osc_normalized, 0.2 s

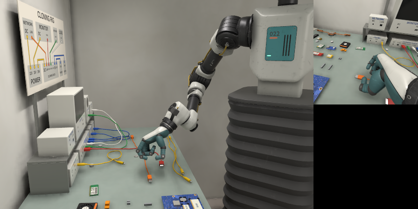R 273 -374 67, 44 27 -86, 53 -85 0, 15, tips 18 26 106, 17 68 107, 7 43 74, -10 40 66, -22 40 59. Base. Camera 990 120 470, -82 -54 -21, -55 84 0

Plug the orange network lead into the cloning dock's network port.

[0.007, 0.000, -0.002, 0.000, 0.004, 0.000, 0.68, 0.000, 0.000, 0.000, 0.000, 0.000, 0.000, 0.000, 0.000, 0.000, 0.000, 0.000, 0.000, 0.000, 0.000, 0.000, 0.086, 0.039, -0.063]
